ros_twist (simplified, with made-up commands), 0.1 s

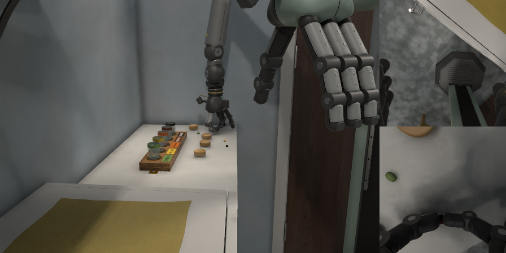R 80 -625 8, -5 -2 -100, -89 -46 6, 2, tips 0 -12 128, 23 92 138, 0 7 130, -23 87 140. L 433 219 290, 0 0 -100, 0 -100 0, 126, tips 0 76 145, 23 -74 147, 0 -74 147, -23 -74 147. Base. Camera 711 522 360, -40 -88 -25, -91 41 -2

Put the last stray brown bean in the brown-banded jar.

right_twist: {linear: {x: 0.018, y: 0.003, z: 0.087}, angular: {x: 0.00, y: 0.01, z: -0.17}}
right_gripper: {position: 0.000}
right_thumb: {thumb_x: 0.000, thumb_y: -0.005, thumb_z: 0.009}
right_index: {index_x: 0.000, index_y: 0.000, index_z: 0.000}
right_middle: {middle_x: 0.000, middle_y: 0.000, middle_z: 0.000}
right_ring: {ring_x: 0.000, ring_y: 0.014, ring_z: -0.006}
left_twist: {linear: {x: 0.000, y: 0.000, z: 0.000}, angular: {x: 0.00, y: 0.00, z: 0.00}}
left_gripper: {position: 0.126}
left_thumb: {thumb_x: 0.000, thumb_y: 0.000, thumb_z: 0.000}
left_index: {index_x: 0.000, index_y: 0.000, index_z: 0.000}
left_middle: {middle_x: 0.000, middle_y: 0.000, middle_z: 0.000}
left_ring: {ring_x: 0.000, ring_y: 0.000, ring_z: 0.000}
cmd_vel: {linear: {x: 0.000, y: 0.000}, angular: {z: 0.00}}
